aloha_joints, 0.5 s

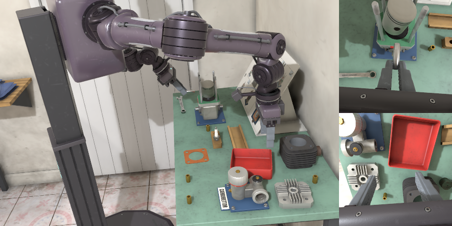R joints 108 76 -127 95 -71 3 -48, 425 -459 149, 0 0 -100, 42 91 0, 68. L joints -8 26 -47 129 18 -72 11, 382 27 132, 52 -23 -82, -42 -91 0, 10. Torso joints 811. Base. Camera -161 -1216 755, 31 83 -47, 91 -41 -11
[-0.148, 0.457, -0.815, 2.250, 0.315, -1.255, 0.188, 0.09, 1.889, 1.324, -2.211, 1.650, -1.236, 0.050, -0.833, 0.62, 0.811, 0.000, 0.000, 0.000]

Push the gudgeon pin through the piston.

[-0.142, 0.400, -0.778, 2.215, 0.286, -1.257, 0.178, 0.00, 1.890, 1.324, -2.211, 1.652, -1.236, 0.050, -0.832, 0.62, 0.811, 0.000, 0.000, 0.000]
